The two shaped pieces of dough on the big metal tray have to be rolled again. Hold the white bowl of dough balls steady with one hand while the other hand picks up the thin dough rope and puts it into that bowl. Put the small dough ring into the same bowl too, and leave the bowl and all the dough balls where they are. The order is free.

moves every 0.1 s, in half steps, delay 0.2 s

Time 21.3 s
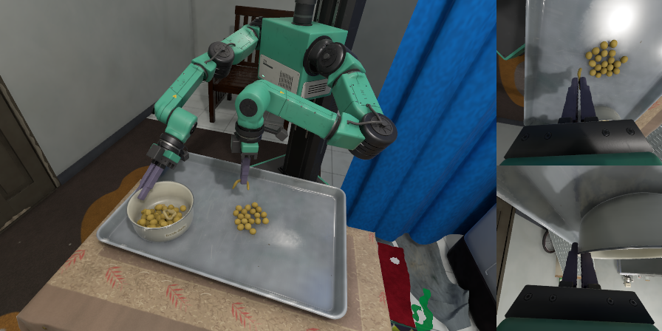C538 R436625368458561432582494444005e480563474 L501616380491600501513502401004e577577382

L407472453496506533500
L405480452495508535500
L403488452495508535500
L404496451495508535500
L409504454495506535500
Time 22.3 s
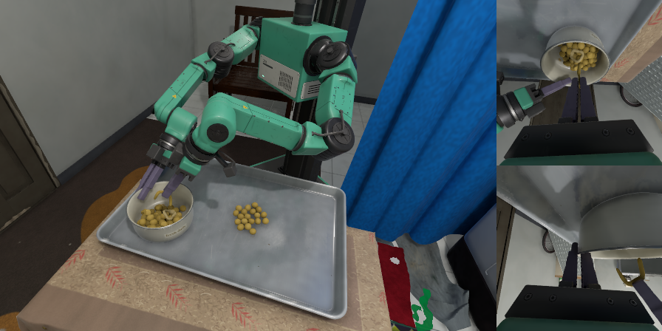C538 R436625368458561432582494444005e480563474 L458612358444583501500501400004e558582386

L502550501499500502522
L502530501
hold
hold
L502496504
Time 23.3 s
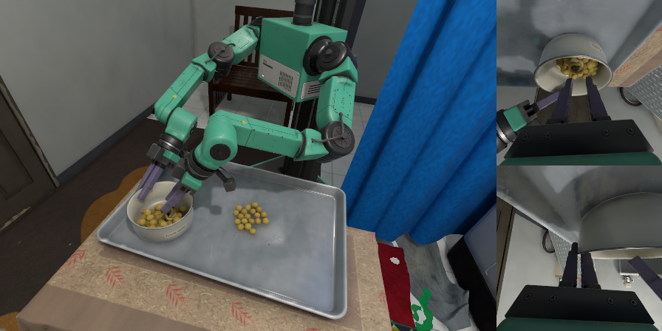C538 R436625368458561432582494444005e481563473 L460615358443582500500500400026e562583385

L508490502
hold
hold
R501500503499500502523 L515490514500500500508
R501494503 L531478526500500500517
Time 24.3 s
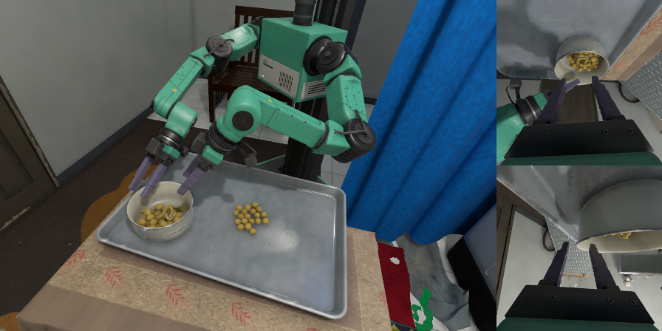C538 R437616369458560432582494444040e475552476 L471603364443582500500500400050e574579383

R517442534
R511472521
R506492509
hold
R501500503
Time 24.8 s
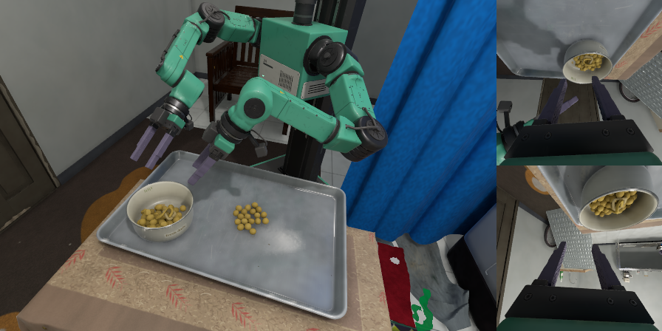C538 R440601376458560432582495444050e470537483 L475600367443582500500500400050e577578383

hold
hold
hold
hold
hold
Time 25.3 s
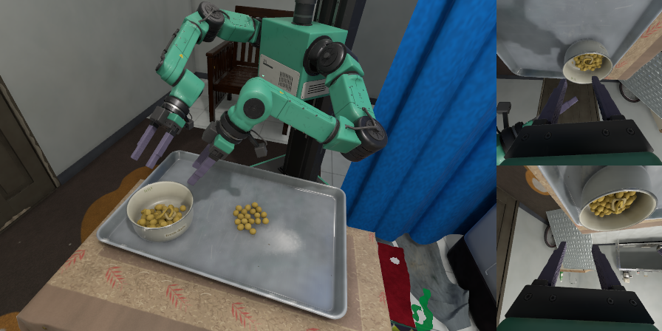C538 R440601376458560432582494444050e470537483 L475600367443582500500500400050e577578383

hold
hold
hold
hold
hold
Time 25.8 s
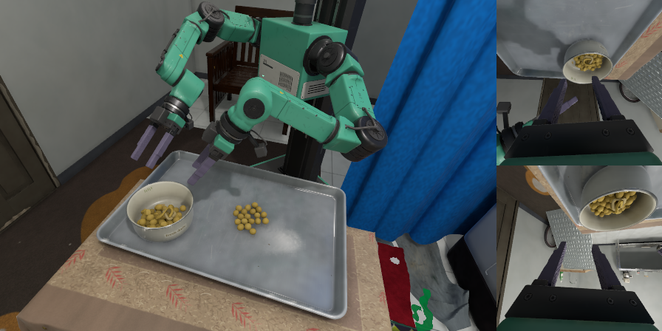C538 R440601376458560432582494444050e470537483 L475600367443582500500500400050e577578383

done
